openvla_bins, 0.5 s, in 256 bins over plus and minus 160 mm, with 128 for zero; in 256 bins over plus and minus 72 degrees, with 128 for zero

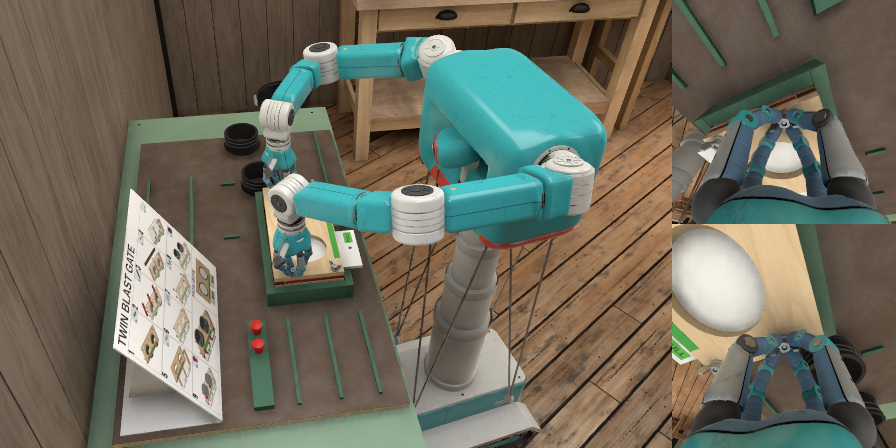R -145 -101 1667, -2 74 67, -53 -58 62, 11, tips 0 -12 124, 13 0 124, 0 13 124, -13 0 124. L -96 100 1444, -1 74 67, -86 33 -38, 13, tips 0 13 123, 13 0 123, 0 -13 124, -12 0 123. Base. Camera 1135, 2 -75 -67

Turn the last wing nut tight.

128 128 128 128 129 129 0 128 137 121 114 128 118 128 114 118 141 128 118 128 128 128 128 129 129 0 128 118 122 116 128 120 128 140 119 140 128 120 128 128 128
